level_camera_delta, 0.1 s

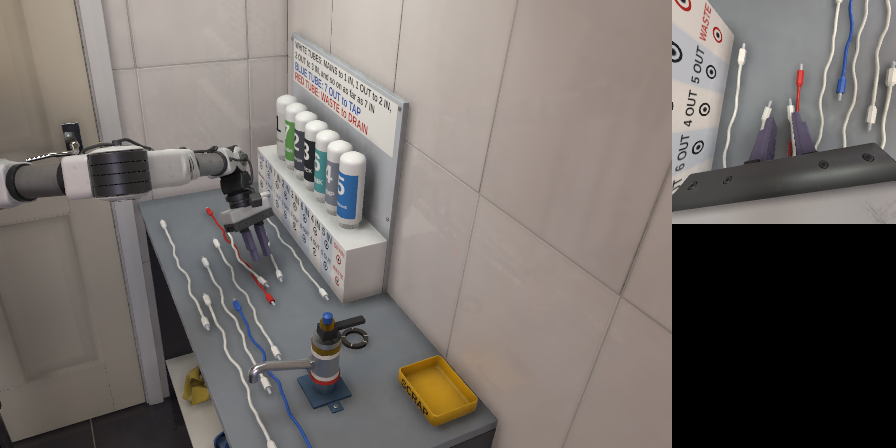R -140 779 1125, 34 89 -31, -68 0 -73, 23. Base. Camera 856, 2 52 85, 100 -5 0

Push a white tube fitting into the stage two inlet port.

R502513486500505499500 B500500500
